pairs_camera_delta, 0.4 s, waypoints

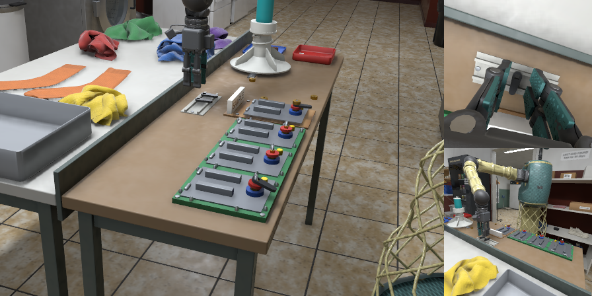R -77 -197 1454, -5 91 42, 29 -39 87, 31. Camera 515, 5 -90 -42

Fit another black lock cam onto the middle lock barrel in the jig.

position x=-3 y=+40 z=+22 rotation rx=+0.0 ry=+0.8 rz=+0.3
